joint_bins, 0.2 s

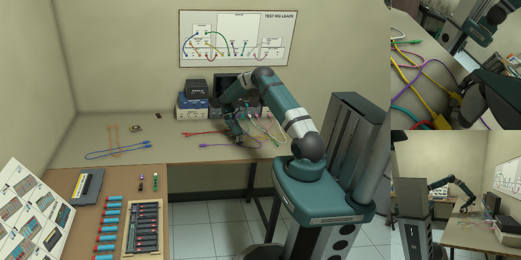R joints 72 57 78 84 -171, 183 -445 817, -10 0 -99, -18 98 2, 4, tips 18 33 105, 18 59 107, 6 44 71. Torso joints 606. Base. Camera 554 766 1633, -10 -85 -51, -99 10 2

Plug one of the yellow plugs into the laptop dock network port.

128 128 128 128 128 0 128 128 128 128 128 128 128 128 127 128 128 128 128
